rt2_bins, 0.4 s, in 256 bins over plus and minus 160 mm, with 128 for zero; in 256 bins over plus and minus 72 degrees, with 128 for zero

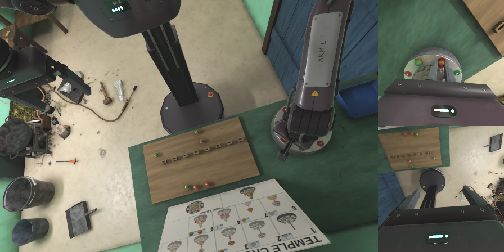R 363 -200 456, 0 0 -100, 0 -100 0, 110. L 526 359 70, -8 11 -99, -81 -59 0, 16. Base. Camera 640 101 778, -35 -10 -93, 23 95 -19

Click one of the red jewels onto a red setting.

0 127 128 128 128 128 128 0 127 127 118 128 128 128 254 128 128 128
